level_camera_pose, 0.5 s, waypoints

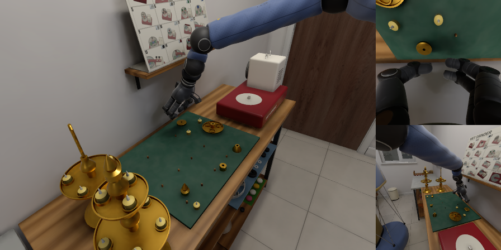R -78 490 811, -34 91 24, -66 -5 -75, 24, tips 0 -24 158, 15 23 160, -15 22 160. Base. Camera 1373, -3 57 82, 100 5 0
R481623453466591524434495425024t500500500i500500500m500500500 B500500500

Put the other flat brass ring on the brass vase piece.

R484635464466591523434495425048t500488501i500511500m500512500
